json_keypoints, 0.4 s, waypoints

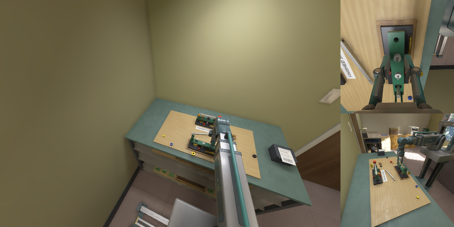R 568 83 109, 0 0 -100, -100 -2 0, 30. Base. Camera 32 201 844, 68 27 -69, 37 -93 0
{"arm": {"points": [568.4, 83.1, 228.7, 593.3, 83.4, 108.7, 543.7, 82.6, 108.7]}, "base": [0.0, 0.0, 0.000]}

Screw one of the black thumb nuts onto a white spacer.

{"arm": {"points": [584.2, 13.8, 242.0, 613.3, 25.9, 122.0, 555.7, 0.9, 121.9]}, "base": [0.0, -0.2, 0.000]}
